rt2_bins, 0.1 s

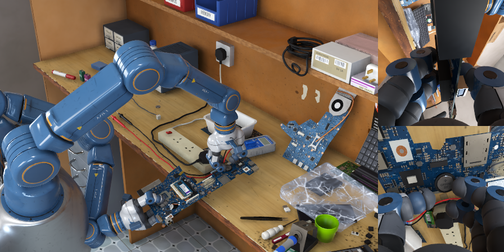R 564 -267 912, 10 2 -99, -95 29 -9, 14, tips 0 -18 107, 15 21 112, -15 17 109. L 350 -227 830, 86 -39 32, -34 2 94, 7, tips 0 19 115, 17 -12 120, -15 -9 119. Camera -288 -1274 1800, 50 70 -50, 81 -59 -2

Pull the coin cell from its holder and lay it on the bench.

0 128 128 128 129 128 126 235 128 128 128 128 127 127 128 128 128 128 128 128 128 128 128 255 128 128 128 128 128 128 128 128 128
